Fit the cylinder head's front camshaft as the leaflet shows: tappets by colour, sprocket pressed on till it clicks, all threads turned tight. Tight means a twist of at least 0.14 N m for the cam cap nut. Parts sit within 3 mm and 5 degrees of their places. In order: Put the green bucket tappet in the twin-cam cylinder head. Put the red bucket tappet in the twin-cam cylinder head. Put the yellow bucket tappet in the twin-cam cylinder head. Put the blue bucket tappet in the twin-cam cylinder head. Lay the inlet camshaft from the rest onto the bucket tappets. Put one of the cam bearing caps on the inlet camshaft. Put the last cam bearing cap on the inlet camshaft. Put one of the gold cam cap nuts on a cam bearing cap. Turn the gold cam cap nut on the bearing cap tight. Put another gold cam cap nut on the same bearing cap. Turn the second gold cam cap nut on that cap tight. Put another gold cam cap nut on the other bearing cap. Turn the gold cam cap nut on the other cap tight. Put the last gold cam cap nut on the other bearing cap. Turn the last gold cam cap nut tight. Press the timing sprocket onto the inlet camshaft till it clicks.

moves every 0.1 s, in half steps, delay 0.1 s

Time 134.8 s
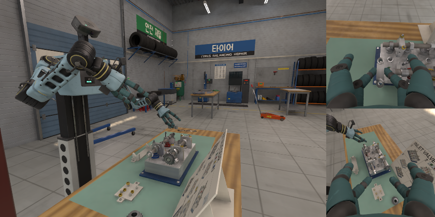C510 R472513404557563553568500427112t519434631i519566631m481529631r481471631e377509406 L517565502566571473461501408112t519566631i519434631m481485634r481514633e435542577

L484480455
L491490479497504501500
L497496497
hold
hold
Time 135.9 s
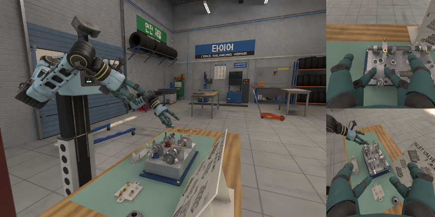C510 R472513404557563553568500427112t519434631i519566631m481529631r481471631e377509406 L513562490565571471459501409112t519566631i519434631m481485634r481514633e436541569

L487526484
L494520493
hold
hold
L498500504
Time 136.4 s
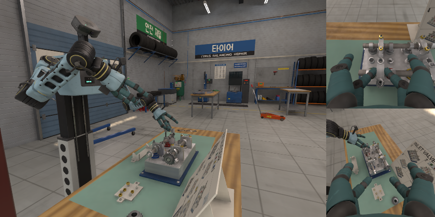C510 R471513404557563553568500427112t519434631i519566631m481529631r481471631e377509406 L511566487565571472459502409112t519566631i519434631m481485634r481514633e435542566

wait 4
L500498504
hold
hold
L498498504
hold
hold
L498502504
L498506504
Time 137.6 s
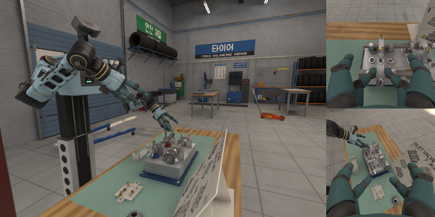C510 R471513404557563553568500427112t519434631i519566631m481529631r481471631e377509406 L511566487565571472459502409112t519566631i519434631m481485634r481514633e435542566

L498510504
L498512504
L499512502
L498514504
L498512504
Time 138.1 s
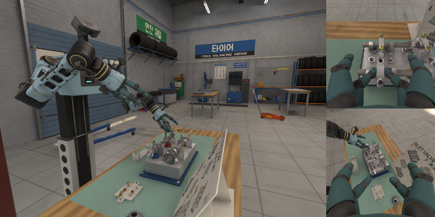C510 R471513404557563553568500427112t519434631i519566631m481529631r481471631e377509406 L511568487565571472459502409112t519566631i519434631m481485634r481514633e434542566

L498512504
L498512504
L498512504
L498512504
L498512504e506498500
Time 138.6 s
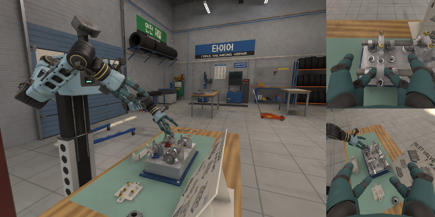C510 R471513404557563553568500427112t519434631i519566631m481529631r481471631e377509406 L511571487565571472459502409112t519566631i519434631m481485634r481514633e434542566

L498512504
L498512504
L498510504
hold
hold
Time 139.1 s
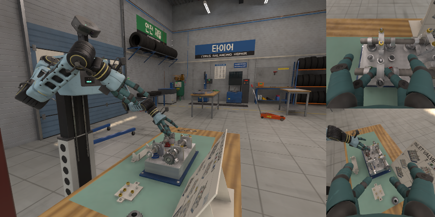C510 R471513404557563553568500427112t519434631i519566631m481529631r481471631e377509406 L511574487565571472459502409112t519566631i519434631m481485634r481514633e434542567

hold
hold
Lm500490500r500510500
Lm500485500r500515500
Lm500486499r500514499
L499500502m500492499r500509499
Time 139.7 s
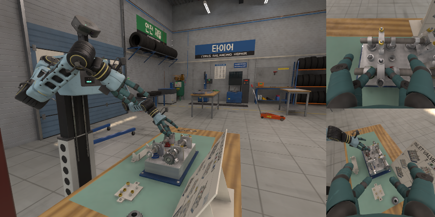C510 R471513404557563553568500427112t519434631i519566631m481529631r481471631e377509406 L511574487565571472459502409112t519566631i519434631m481477634r481522633e434542567

Lm500500499r500499499
Lm500504499r500495500
Lm500508498r500494500
Lm500506499
Lm500502499r500498499
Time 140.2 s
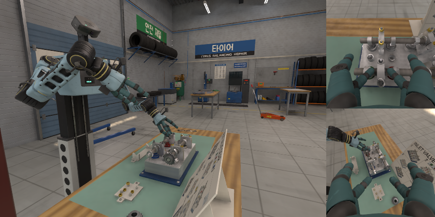C510 R472513404557563553568500427112t519434631i519566631m481529631r481471631e377509406 L511574487565571472459502409112t519566631i519434631m481479632r481523633e434542567

Lm500498500r500500499
hold
Lr500501499
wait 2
Rm500502501r500499501
Rm500511502r500490502
Rm500524503r500476503
Rm500532501r500467500
Rm500529498r500471497
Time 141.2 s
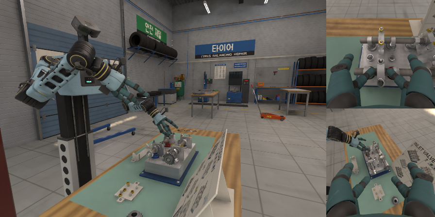C510 R471513404557563553568500427112t519434631i519566631m481537633r481463634e377509406 L511574487565571472459502409112t519566631i519434631m481478632r481523631e434542567

hold
hold
Rr500496499
hold
R491510501497508501500t500512500i500487500m500488500r500512500 L498484504
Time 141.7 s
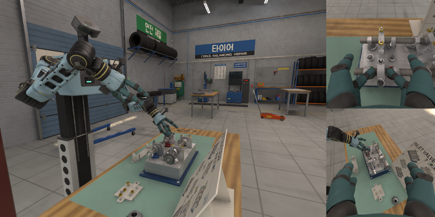C510 R471513404557563553568500427112t519434631i519566631m481565631r481434631e377509406 L511574487565571472459502409112t519566631i519434631m481478632r481523631e434542567

R479528493496524505500m500488500 L498460504
R457556482494546508500i500488500m500489500 L499428502
R436584472492570514500t500509499i500489500m500490499r500510499 L497398501e524488488
R420606467492586518500t500510499i500488496m500489499r500511498 L497390501e528486484
R414616467493596523500t500511497i500488492m500489496r500512494 L497402501e528486484
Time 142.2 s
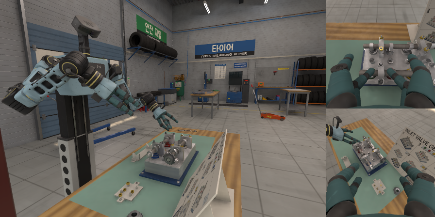C510 R465524400565568533545500411086t519448631i519551631m481551631r481449631e365514406 L511563487565571472459502409112t519566631i519434631m481478632r481523631e435542566

R414620467495598524500t500512489i500486487m500488489r500513488 L498434504e521488485
R415622465498600525500t500517483i500484484m500483483r500517483e411512522 L501464503
R416624463501600524500t500515484i500486486m500485484r500514485
R415626461505602524500t500511488i500490489m500488487r500511488
R415626459508604523500t500508493i500492494m500492492r500509493
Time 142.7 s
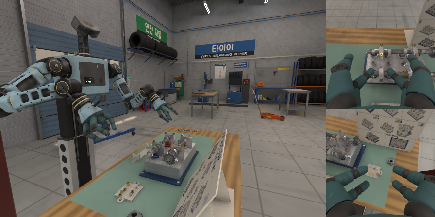C510 R448549391559579486478500403042t519471614i519529614m481530616r481470615e341517409 L511552487565571472459502409112t519566631i519434631m481478632r481523631e439540564

R414628458512604522500t500508496i500492496m500492495r500508496
R415628459515604521500t500508498i500492498m500491497r500508498
R416630457518604520500t500505496i500491495m500491495r500508495
R417626459521604517500t500503500i500497500m500496500r500504500e532552543
R419622460521600513500t500507496i500490494m500491494r500510494
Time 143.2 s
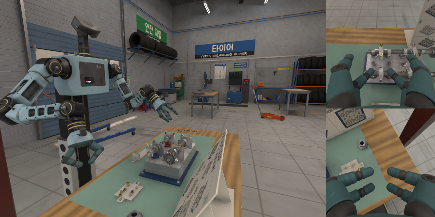C510 R430575380528588463418501442021t519481608i519518608m481518608r481481608e340527418 L511552487565571472459502409112t519566631i519434631m481478632r481523631e439540564

R429606467520586510500t500499501i500501501m500501501r500499501
R443584475517566507500t500499501i500501501m500501501r500499501 L498498504
R462554487511544505500i500504503r500496503
R480530496
R491512501501510503500
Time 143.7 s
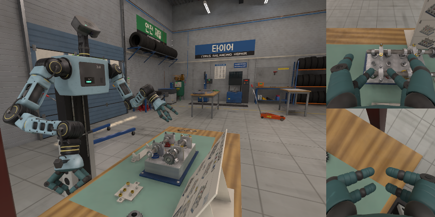C510 R418593374505594465401501489019t519482609i519517608m481517608r481483609e345534424 L511552487565571472459502409112t519566631i519434631m481478632r481523631e439540564

hold
hold
hold
hold
B505506500
B513515501
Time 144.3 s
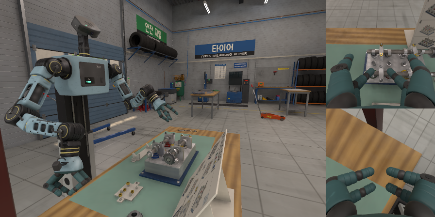C510 R417594374503594465400500492020t519481609i519518609m481518609r481482609e346535425 L511552487565571472459502409112t519566631i519434631m481478632r481523631e439540564

B523526502
B531536503
B538543503
R505498504 B541547503
B542548503
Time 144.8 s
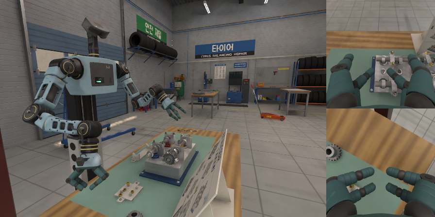C510 R435594382503594465400500491020t519481609i519518609m481518609r481482609e364535432 L528552496565571473460502408112t519566631i519434631m481478632r481523631e456540573

B539546503
B535541503
B529534503
B522525502
B512514501
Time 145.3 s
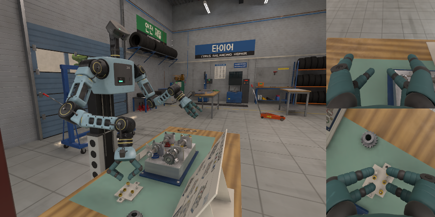C510 R464594395503594465401500490020t519481609i519518609m481518609r481482609e392535444 L556552510565571473461501408112t519566631i519434631m481478632r481523631e482540585

hold
hold
hold
hold
hold
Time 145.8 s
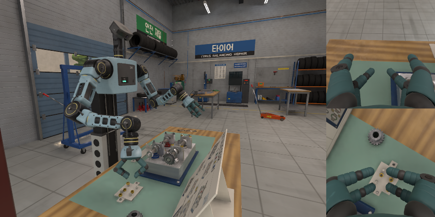C510 R467594396504594465401500490020t519481609i519518609m481518609r481482609e396535446 L559551512566571474461502408112t519566631i519434631m481478632r481523631e486540588

hold
hold
hold
hold
R497518501
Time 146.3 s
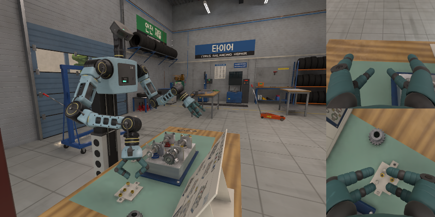C510 R468594396503594465401500490020t519481609i519518609m481518609r481482609e396535446 L560552512565571474461502408112t519566631i519434631m481478632r481523631e486540588

R497538501
R498550499
R496548500500502500500
R496532500
hold
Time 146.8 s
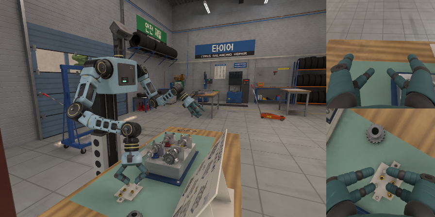C510 R468601396503594466400500490020t519481609i519518609m481518609r481482609e398536448 L560552512565571474461502408112t519566631i519434631m481478632r481523631e486540587

hold
hold
hold
R498512499500506500500
R495524496500512500500
R495532496500514500500
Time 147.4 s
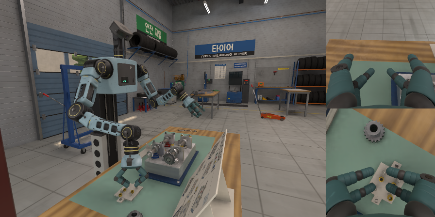C510 R468604396503594466400500491020t519481609i519518609m481518609r481482609e398537448 L560552512565571474461502408112t519566631i519434631m481478632r481523631e486540587

R497528497
R498526499
R497522501
R497514501
hold
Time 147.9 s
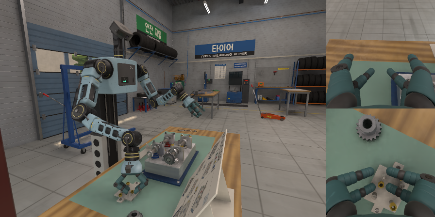C510 R467610395501594466400500497020t519481609i519518609m481518609r481482609e402538450 L560552512565571474461502408112t519566631i519434631m481478632r481523631e486540587

hold
hold
Rt500505500i500495500m500495500r500505500
hold
Rt500505500r500505500
Rt500505500i500495500m500495500r500505500
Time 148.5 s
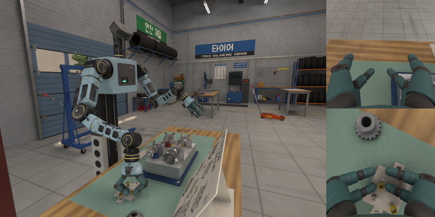C510 R467611395501594466400500497014t519485609i519515609m481515609r481485609e402538450 L560552512565571474461502408112t519566631i519434631m481478632r481523631e486540587

Rt500505500i500495500m500495500r500505500
Rt500505500i500495500r500505500
Rt500505500i500495500m500501500r500499500
Rt500505500i500495500r500499499
Rt500500499i500499500m500499500r500501499
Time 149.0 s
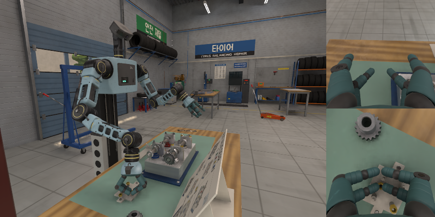C510 R467611395501594466400500497000t519492609i519508609m481510609r481490609e402538450 L560552512566571474461502408112t519566631i519434631m481478632r481523631e486540587

Rt500500499i500499498m500496498r500505498
Rm500496499r500504499
Rt500501499i500498498m500496498r500504498
Rt500502499i500497498m500496498r500504498
Rt500502498m500495497r500505497
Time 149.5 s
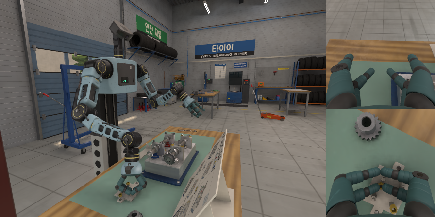C510 R467611395501594466400500497000t519493608i519506608m481510608r481491608e402538450 L560552512565571474461502408112t519566631i519434631m481478632r481523631e486540587

Rt500501499i500498499m500496498r500504498
R499494502t500500501i500499500m500497499r500503499
R499484502t500500501i500499500
R499468502i500499500
R499452502i500500499e486490488
R504440506500480500500t500501499
R514430514500446500500
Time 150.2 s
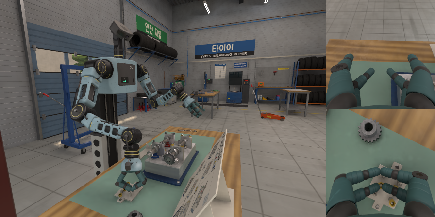C510 R467606395501594465400500497000t519493609i519507608m481510609r481491609e401538449 L560552512565571474461502408112t519566631i519434631m481478632r481523631e486540587

R523430523500410500500i500498499r500504498
R531434530500386500500t500502498i500496497m500494496r500506496e444452453
R533440535500372500500t500503498i500495497m500493495r500507495
R533442542500366500500t500500499i500499500m500497498r500502498
R529444544501366498500t500500501
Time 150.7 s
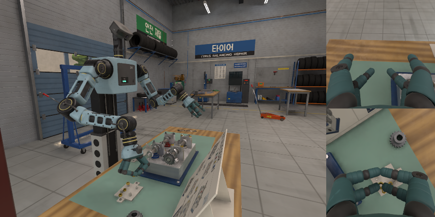C510 R473593400521594473423499436000t519494608i519506607m481510609r481491609e391530442 L560552512566571474461502408112t519566631i519434631m481478632r481523631e486540587

R526444547501366498500
R521446550501366498500
R519446549501364498500t500501499
R514448551503364499500i500500499
R511450552503364499500
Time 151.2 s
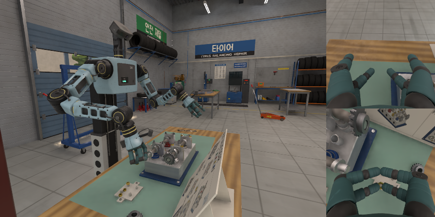C510 R478582410534594501507499400000t519493609i519506608m481510609r481490609e387519432 L560552512566571474461502408112t519566631i519434631m481478632r481523631e486540587

R509454551503364499500
R507456551501364498500
R505460550501364498500
R504464549500364500500
R502468548502366501500
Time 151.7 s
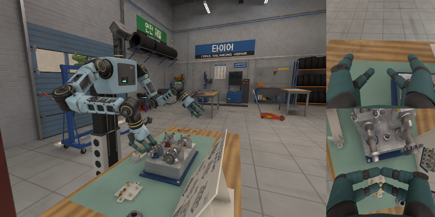C510 R479574420518594528586499448000t519493608i519507608m481510609r481490609e395515428 L560552512566571474461502408112t519566631i519434631m481478632r481523631e486540587

R503472546502366501500
R502478542500366500500
R505484541500366500500
R507488540499366502500
R512492539499366502500e576488505
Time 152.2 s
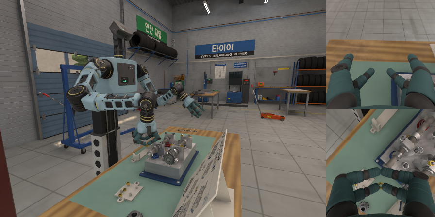C510 R479569429487594531592499540000t519493608i519507608m481510609r481490609e410516428 L560552512566571474461502408112t519566631i519434631m481478632r481523631e486540588

R515496537499366502500e570480503
R520498534500366500500e565470499
R522498531500366500500e559474503
R526498530500366500500
R531498530500368500500
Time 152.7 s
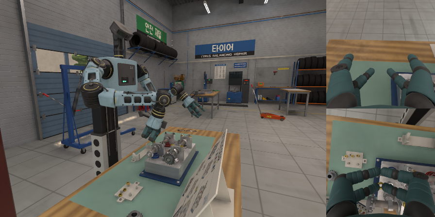C510 R483569435467594507521500598000t519493608i519507608m481510609r481490609e424512428 L560552512566571474461502408112t519566631i519434631m481478632r481523631e486540587

R535498532500368500500
R538498533500368500500
R542498535498366499500
R544498535500370500500
R546498536500376500500
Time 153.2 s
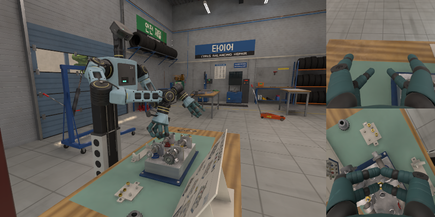C510 R491569440475594477433500574000t519493608i519507608m481510609r481490609e432510430 L560552512565571474461502408112t519566631i519434631m481478632r481523631e486540588

R539498531500394500500
R530498527500416500500
R520498519501444498500
hold
hold
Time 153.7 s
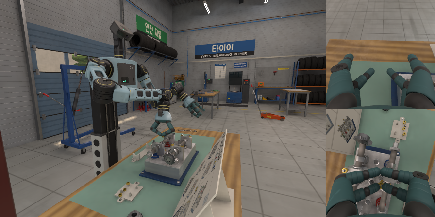C510 R498569446493594466402500519000t519493608i519507608m481510609r481490609e434508430 L560552512565571474461502408112t519566631i519434631m481478632r481523631e486540588

hold
R499498502500500500500
hold
R497500501
R493512495498500499500
R491524490
R491528490
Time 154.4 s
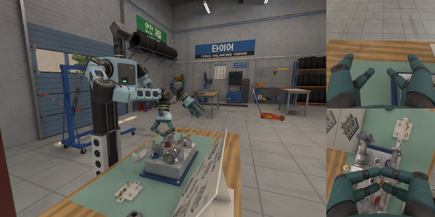C510 R499569446495594466401500516000t519493608i519507608m481510609r481490609e434508430 L560552512565571474461502408112t519566631i519434631m481478632r481523631e486540588

R492526494498500499500
R494516498
R497508501
hold
hold
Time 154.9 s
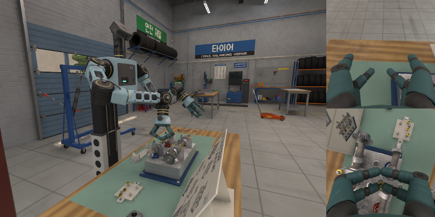C510 R498574444495594465401500516000t519493608i519507608m481510609r481490609e433509430 L560552512565571474461502408112t519566631i519434631m481478632r481523631e486540588

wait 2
R497502501
R497506501
R497510501
R499512502
hold
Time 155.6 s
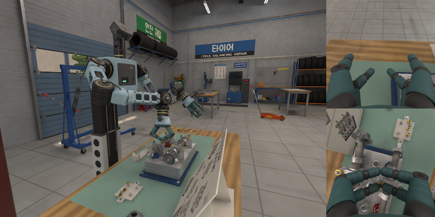C510 R498575444495594465401501516000t519493608i519507608m481510609r481490609e433510430 L560552512565571474461502408112t519566631i519434631m481478632r481523631e486540588

hold
hold
hold
R490500504500546500500
R484500508500594500500
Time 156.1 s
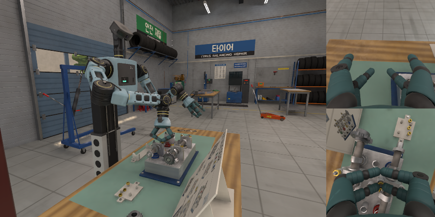C510 R498576444495594465401501516000t519493608i519507608m481510609r481490609e433510431 L560552512565571474461502408112t519566631i519434631m481478632r481523631e486540588

R479500513499630502500
R480500518499642502500
R483500521499646502500
R486502524500648500500e511520522
R491502527500648500500
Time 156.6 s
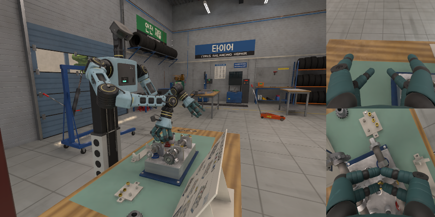C510 R494576446471594479443500582000t519493608i519507608m481510609r481490609e437515436 L560552512565571474461502408112t519566631i519434631m481478632r481523631e486540587

R496502526500648500500
R502502527500648500500r500503499
R506502526502648501500
R512500522502648501500
R516500519502648501500
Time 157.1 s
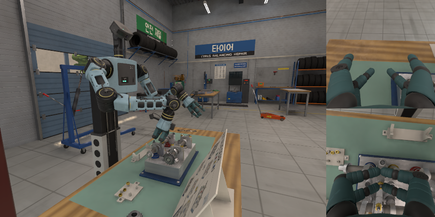C510 R493576452469594514542501591000t519493608i519507608m481510609r481490609e434519438 L560552512565571474461502408112t519566631i519434631m481478632r481523631e486540588

R520502515500648500500
R521502511500648500500
R524502505500648500500
R523502501503648499500e435526501
R524502495503648499500
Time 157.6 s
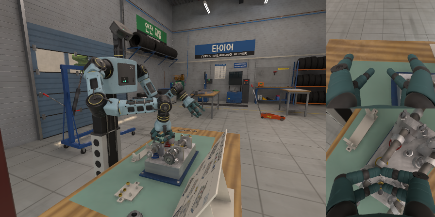C510 R498576456496594534600500510000t519493608i519507608m481510609r481490609e423525438 L560552512565571474461502408112t519566631i519434631m481478632r481523631e486540588

R522502489501648498500
R519502486501646498500
R516502483501646498500
R511502479501648498500
R507502477501648498500
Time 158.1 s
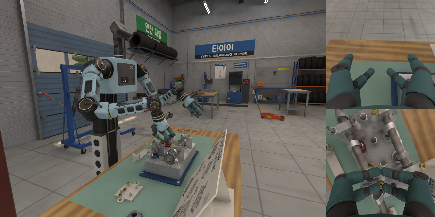C510 R503577453527594520559500419000t519493608i519507608m481510609r481490609e412531440 L560552512565571474461502408112t519566631i519434631m481478632r481523631e486540588

R502502475499648497500
R495502474499648497500t500501499i500498499m500496498r500504498
R490502477497648497500t500503497i500494496m500493495r500508495
R487502479497640497500t500503498
R488502487496602498500t500500501i500499500m500498499r500503499
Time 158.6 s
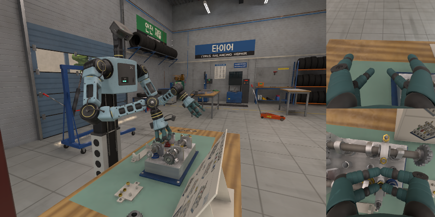C510 R504577448531594486460500408000t519493608i519506607m481510609r481490609e412539452 L560552512565571474461502408112t519566631i519434631m481478632r481523631e486540587

R492502492498558499500i500501501
hold
hold
Rt500500499i500499499
Rt500502498i500496497m500494497r500506497
